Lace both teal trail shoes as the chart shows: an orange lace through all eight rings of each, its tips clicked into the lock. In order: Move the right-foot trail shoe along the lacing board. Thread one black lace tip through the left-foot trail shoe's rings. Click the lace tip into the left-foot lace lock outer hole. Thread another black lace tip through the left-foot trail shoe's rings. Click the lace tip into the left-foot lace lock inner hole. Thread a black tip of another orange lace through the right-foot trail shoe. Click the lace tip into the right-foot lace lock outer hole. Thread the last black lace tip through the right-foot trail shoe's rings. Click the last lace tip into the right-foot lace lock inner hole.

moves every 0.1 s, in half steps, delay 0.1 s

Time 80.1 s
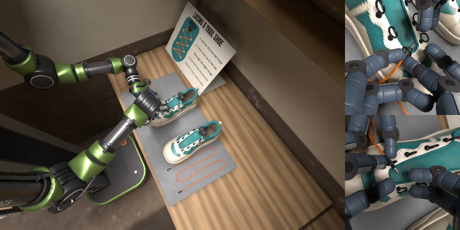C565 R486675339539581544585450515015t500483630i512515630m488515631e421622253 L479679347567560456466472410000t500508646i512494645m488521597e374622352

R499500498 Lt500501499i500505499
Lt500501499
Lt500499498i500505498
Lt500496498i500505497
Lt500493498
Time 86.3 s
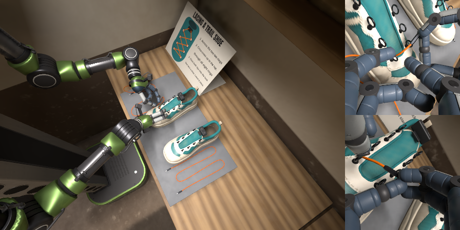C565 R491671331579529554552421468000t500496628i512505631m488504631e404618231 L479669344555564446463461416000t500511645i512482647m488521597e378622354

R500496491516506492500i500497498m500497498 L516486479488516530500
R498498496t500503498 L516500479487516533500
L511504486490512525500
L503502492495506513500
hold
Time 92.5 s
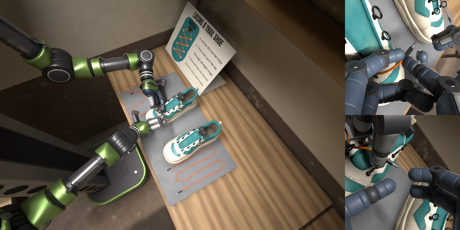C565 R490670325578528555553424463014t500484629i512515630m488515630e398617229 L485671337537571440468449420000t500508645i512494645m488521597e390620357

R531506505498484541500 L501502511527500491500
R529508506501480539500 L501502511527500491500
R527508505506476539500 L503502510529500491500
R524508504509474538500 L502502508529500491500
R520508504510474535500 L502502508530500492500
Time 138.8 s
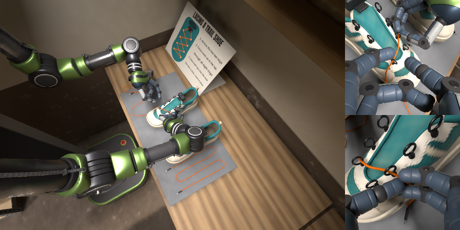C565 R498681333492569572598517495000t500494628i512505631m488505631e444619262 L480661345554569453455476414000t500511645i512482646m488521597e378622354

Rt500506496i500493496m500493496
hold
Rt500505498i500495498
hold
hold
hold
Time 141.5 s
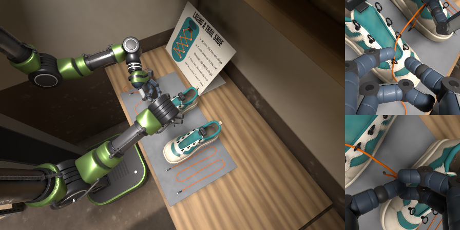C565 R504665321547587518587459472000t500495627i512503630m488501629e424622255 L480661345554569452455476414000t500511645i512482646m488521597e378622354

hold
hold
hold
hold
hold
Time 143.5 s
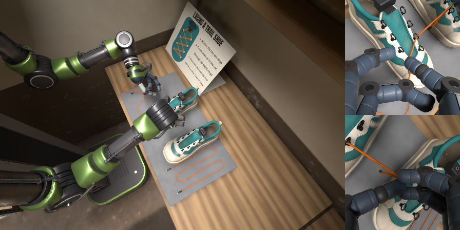C565 R506661316552582522584454472000t500495627i512503630m488501629e420622252 L480656356561573471475483405000t500511645i512482646m488521597e372622351

R515472466506498486500 L487472566509456505500
R516470464504498485500 L478476564507454505500
R517468461503498483500 L470480561504454505500
R518464460505498482500 L465482561503454505500
R518464458505498482500 L463482562502454504500
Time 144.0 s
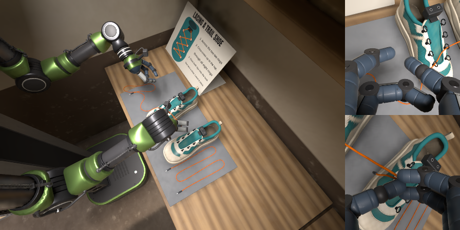C565 R510655309560576526580447472000t500495627i512503630m488501629e416622250 L477652369564577493504488401000t500511645i512482646m488521597e366622348

R519462457505498482500 L463482562502454504500
R519462457502498481500 L465482561502454504500
R519464456500498482500 L465484561499456503500
R519464457500498482500 L465484561499456503500
R519464457500498482500 L464484564498454501500
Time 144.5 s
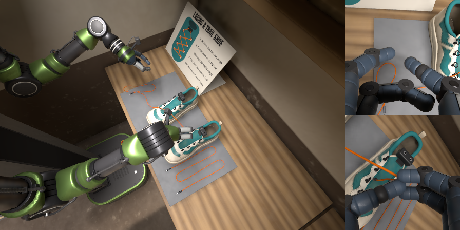C565 R515646299569566529572437472000t500495627i512503630m488501629e411622249 L469648384559579516540489409000t500511645i512482646m488521597e359621342

R519462457499500480500 L463482562497454499500
R519462456498500481500 L463482562497454499500
R519462456498500481500 L464482564496454497500
R519464456498498481500 L464482564496454497500
R518464458498498481500 L465482566496454495500
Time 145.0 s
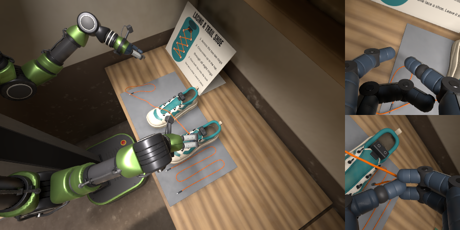C565 R519639291576558530564429473000t500495627i512503630m488501629e409622249 L462645397552579531565487425000t500511645i512482646m488521597e357621339

R517466461496498482500 L464482564496456495500
R515470466497500484500 L463482567495456494500
R512474470496500487500 L463482567497456493500
R511476472497500488500 L463482567496456491500
R512476474495498489500 L464484564497458490500
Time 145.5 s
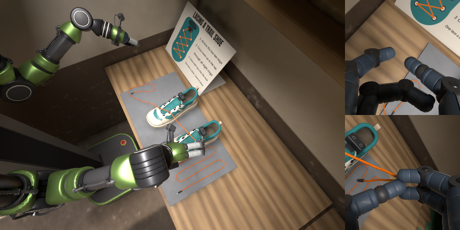C565 R523632283583548530555420476000t500495627i512503630m488501629e407621250 L454641413542579545587480454000t500511645i512482646m488521597e357620336

R508484480 L473488546498470492500
hold
hold
R497498499
hold
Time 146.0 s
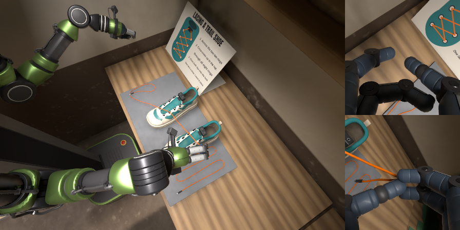C565 R525629280584545529552418478000t500495627i512503630m488501629e407621251 L450639421537578550592476469000t500511645i512482646m488521597e357620336

hold
hold
hold
hold
hold
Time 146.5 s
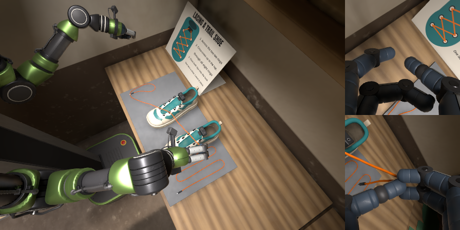C565 R525629280584545529552418478000t500495627i512503630m488501629e407621251 L450639421537578550592476469000t500511645i512482646m488521597e357620336

hold
hold
R485474525501488493500
R471452551501478484500
R460432575501468479500
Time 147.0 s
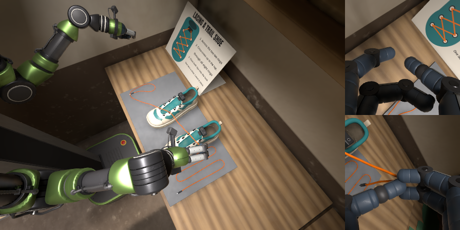C565 R524628282584544532551417479000t500495627i512503630m488501629e406621250 L450639421537578550592476469000t500511645i512482646m488521597e357620336

R455428582500464478500
R453430582500464478500
R453436582501462479500
R452442585502462481500
R449448589500460482500
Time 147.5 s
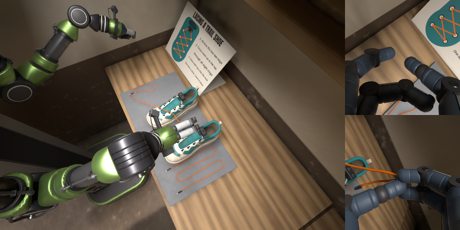C565 R514613300579531553541409491000t500495627i512503630m488501629e405621248 L450639421537578550592476469000t500511645i512482646m488521597e357620336

R444454591500458482500
R442462592501458484500
R438470592502458486500
R435476591501458488500
R430484589499456489500
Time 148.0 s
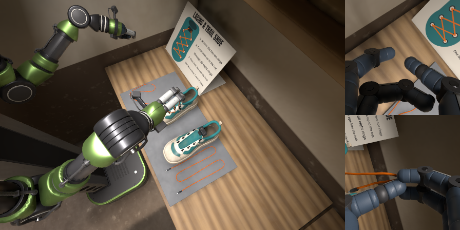C565 R504605318565523573532405500000t500495627i512503630m488501629e407621246 L450639421537578550592476469000t500511645i512482646m488521597e357620336

R426492587498456492500
R424502586498456492500
R424510586499456494500 L497498499503500501500
R424520586497456495500 L498492505512506506500
R427528584495458498500 L499486512525514510500
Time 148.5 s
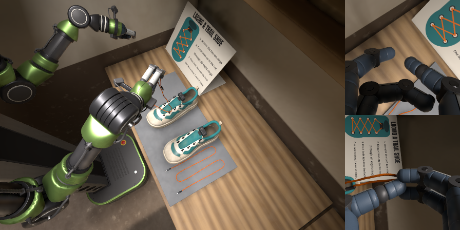C565 R488604338541520589524404510000t500495627i512503630m488501629e412622245 L450639421537578551592476469000t500511645i512482646m488521597e357620336

R432540584494460501500 L501480515533520513500
R437548581492460502500 L502478514537522513500
R443558576490464503500 L504476513537522513500
R452562570488466503500 L504476513537522513500
R460560559489472505500 L505474511537522513500
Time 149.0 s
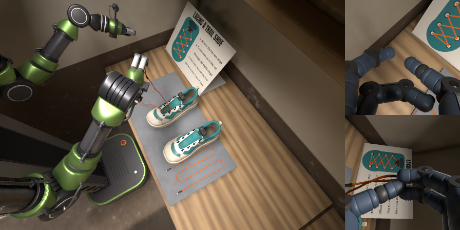C565 R473612356513524596519404521000t500495627i512503630m488501629e418622249 L451635424538569562588493454000t500511645i512482646m488521597e357620336

R470556548491476504500 L505474511537524513500
R477554540492482506500 L506474508537524513500
R483556535490484507500 L507474505537524513500
R487556533490486507500 L508472503537524513500
R490556529489488505500 L512472501537524513500
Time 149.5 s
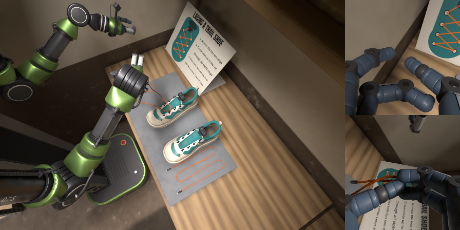C565 R466627368494532595519407532000t500495627i512503630m488501629e424622256 L452629427544552573577518440000t500511645i512482646m488521597e357621336

R493538519493492503500 L511474499537524513500
R495520509 L513474498536526514500
R497504499498498501500 L512474497536526514500
L513474496536526514500
L514476493536526514500
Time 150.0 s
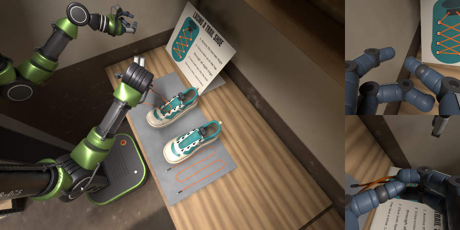C565 R465633371489535593519409537000t500495627i512503630m488501629e426622259 L455623427554537576562543435000t500511645i512482646m488521597e357621337

L514478493535526512500
L515480490535526512500
L514480489535526512500
L515480486535528512500
L515482484535528512500
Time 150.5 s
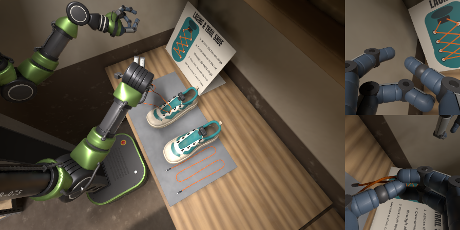C565 R465633371489536593519409537000t500495627i512503630m488501629e426622259 L459619425565524572545565438000t500511645i512482646m488521597e357621337

L514484482535528512500
L514486482535528512500
L515488480535528512500
L514488478533528513500
L513490476533528513500
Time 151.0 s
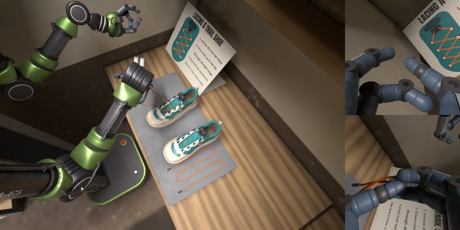C565 R465633371489536593519409537000t500495627i512503630m488501629e426622259 L463616422578513562526583450000t500511645i512482646m488521597e358621338

L512492474533530513500
L511494472533530513500
L511498472533530513500
L510498471533530513500
L509500469533530513500
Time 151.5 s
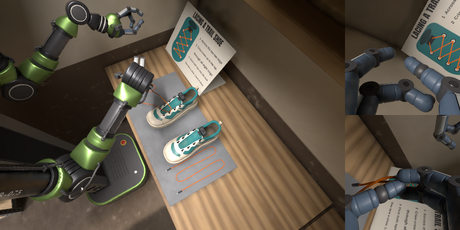C565 R465633371489536593519409537000t500495627i512503630m488501629e426622259 L466614416589508546508594468000t500511645i512482646m488521597e358621338

L507502468533530513500
L507506468532530511500
L506508466532530511500
L503510465530532512500
L503510465531532514500
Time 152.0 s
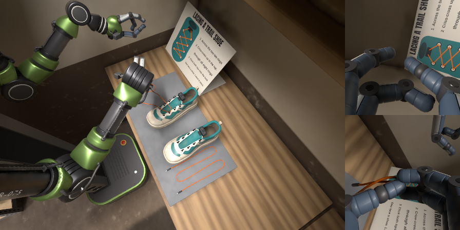C565 R465633371489536593519409537000t500495627i512503630m488501629e426622259 L468615410596507529496599489000t500511645i512482646m488521597e358621338

L501512466531532514500
L501514464530532512500
L497518466530532512500
L496520464530532512500
L494520465530532512500
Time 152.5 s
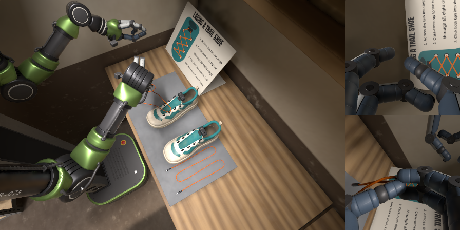C565 R465633371489536593519409537000t500495627i512503630m488501629e426622259 L469619401599513506486598516000t500511645i512482646m488521597e357621338

L493522461528532513500
L493522463528532513500
L493516472520522508500
L497508484511512504500
hold
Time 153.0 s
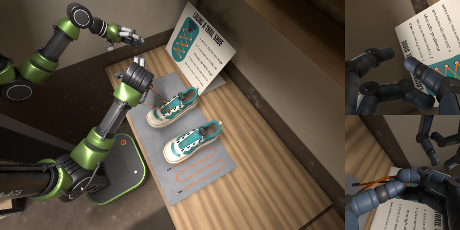C565 R465633371489536593519409537000t500495627i512503630m488501629e426622259 L468623394597522489484591537000t500511645i512482646m488521597e357621337

L499498498
hold
L498500496501502502500
R497500499 L496508487509512505500
R497502499498500501500 L492516475518522509500
L488522466525530510500
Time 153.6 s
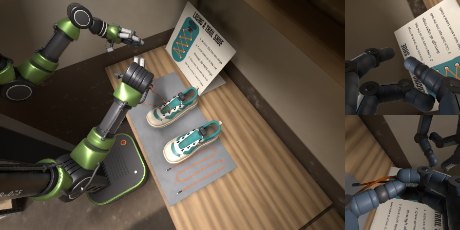C565 R465633371489536593519409537000t500495627i512503630m488501629e426622259 L467625393596524485484590541000t500511645i512482646m488521597e356621338

R499500498 L486526462528534513500
L484530461528534513500
L482532462528536513500
L479532466527534514500
L478532468527536514500
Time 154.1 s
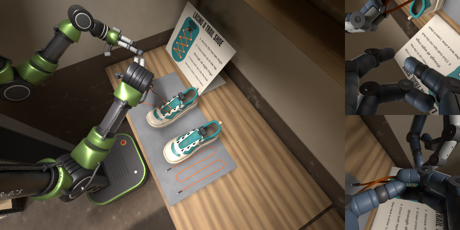C565 R465633371489536593520410538000t500495627i512503630m488501629e426622259 L465630386588536470488579560000t500511645i512482646m488521597e355620337

L478532468527536514500
L476534469526536512500
L474532473526536512500
L473530475524534513500
L481520483518524509500
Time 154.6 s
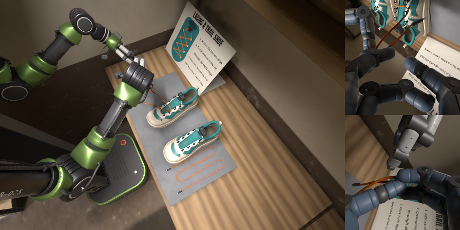C565 R465633371489536593520410538000t500495627i512503630m488501629e426622259 L459639378572553455501564577000t500511645i512482646m488521597e354620337

hold
hold
hold
hold
hold
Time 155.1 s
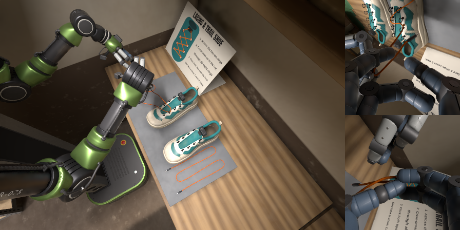C565 R465633371489536593520410538000t500495627i512503630m488501629e426622259 L457641377567558453505559580000t500511645i512482646m488521597e353620337

hold
L499498498
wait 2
L505504493507502497500
L511512490514504493500
L514518487520506490500
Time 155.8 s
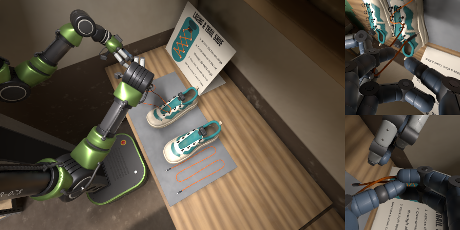C565 R465633371489536593520410538000t500495627i512503630m488501629e426622259 L458642376568558454507557582000t500511645i512482646m488521597e352620337

L515520486521508488500
L515520486521508488500
L515518486521506488500
L511512490
L504506494
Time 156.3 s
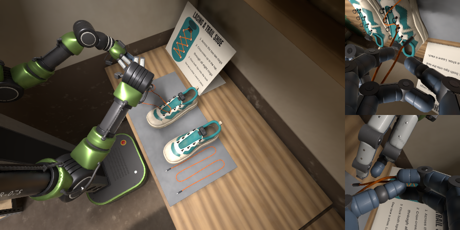C565 R465633371489536593520410538000t500495627i512503630m488501629e426622259 L462646374570559459515543589000t500511645i512482646m488521597e347619336

hold
L497500499502500499500
hold
hold
L501506497
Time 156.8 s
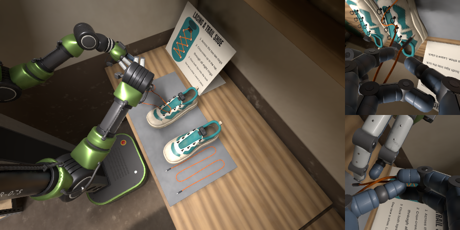C565 R465633371489536593520410538000t500495627i512503630m488501629e426622259 L462646374570559460515542589000t500511645i512482646m488521597e347618336

L504516498
L507522497
L508522498
L509516496
L510510493
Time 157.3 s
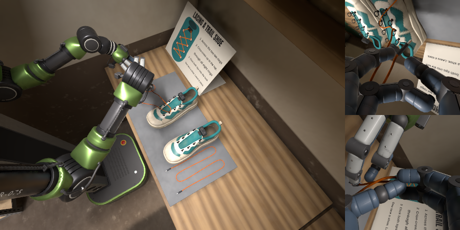C565 R465633371489536593520410538000t500495627i512503630m488501629e426622259 L464650374570559460515542589000t500511645i512482646m488521597e347619337

L508504489
L506502488
hold
hold
hold
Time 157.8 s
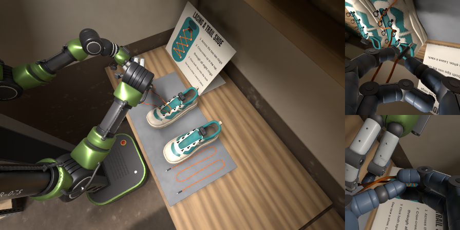C565 R465633371489536593520410538000t500495627i512503630m488501629e426622259 L465651372570559460515542589000t500511645i512482646m488521597e347619338

Lt500496500i500503501
Li500504500
Li500504500
Li500505499
Li500505499
Li500505499
Li500505499
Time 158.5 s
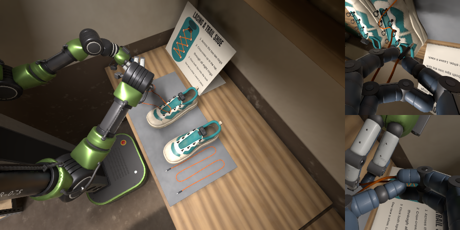C565 R465633371489536593520410538000t500495627i512503630m488501629e426622259 L465651372570559460515542589000t500507645i512489646m488521597e347619338

Lt500500499i500505498
Li500506498
Li500506497
Lt500499498i500506497
Lt500498498i500506497
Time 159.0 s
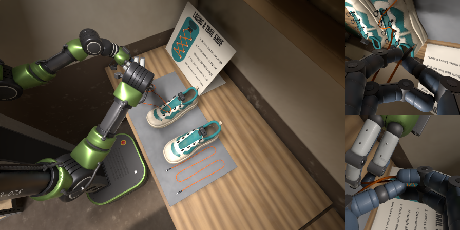C565 R465633371489536593520410538000t500495627i512503630m488501629e426622259 L465651372570559460515542589000t500509645i512492645m488521597e347619338

Lt500496498i500505498
Rt500506497 Lt500495499i500504499
Rt500499499i500501499m500503499
Rt500488502i500510500m500513501
Rt500477502i500522501m500524501
